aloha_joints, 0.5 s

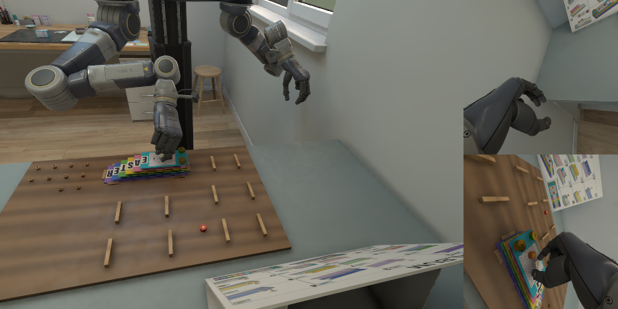R joints 47 64 -97 120 19 -101 50, 443 -202 872, 5 -47 -88, 99 12 0, 10, tips 15 29 124, 15 65 125, 7 43 72, -10 42 62, -21 39 57. L joints 85 53 -76 136 34 -97 46, 391 308 945, 10 3 -99, -94 -34 -11, 30, tips 15 -24 125, 24 -69 125, 6 -69 126, -10 -40 66, -21 -39 60. Torso joints 526. Base. Camera 1000 -305 1311, -67 41 -62, 47 88 8
[1.482, 0.927, -1.320, 2.370, 0.592, -1.697, 0.804, 0.31, 0.015, -0.024, 0.125, 0.024, -0.069, 0.125, 0.006, -0.069, 0.126, -0.010, -0.040, 0.066, -0.021, -0.039, 0.060, 0.818, 1.125, -1.701, 2.097, 0.325, -1.760, 0.870, 0.10, 0.015, 0.029, 0.124, 0.015, 0.065, 0.125, 0.007, 0.043, 0.072, -0.010, 0.042, 0.062, -0.021, 0.039, 0.057, 0.526, 0.000, 0.000, 0.000]

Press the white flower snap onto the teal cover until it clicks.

[1.483, 0.926, -1.321, 2.370, 0.591, -1.696, 0.803, 0.31, 0.015, -0.024, 0.125, 0.024, -0.069, 0.125, 0.006, -0.069, 0.126, -0.010, -0.040, 0.066, -0.021, -0.039, 0.060, 0.984, 1.092, -1.625, 2.129, 0.456, -1.590, 0.820, 0.10, 0.015, 0.029, 0.125, 0.015, 0.065, 0.125, 0.006, 0.044, 0.074, -0.010, 0.041, 0.065, -0.021, 0.039, 0.060, 0.526, 0.000, 0.000, 0.000]
